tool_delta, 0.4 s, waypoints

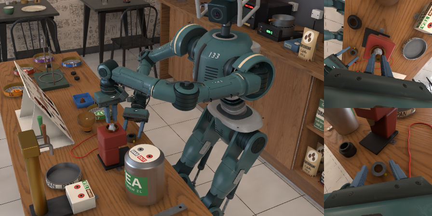R -123 902 1378, -18 58 -79, -97 1 23, 62. L -187 735 1230, 0 100 0, -85 0 -53, 17. Base. Camera 934, 1 49 87, 100 -1 0

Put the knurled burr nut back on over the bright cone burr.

R499499504 L500499509500500500483 B500500500
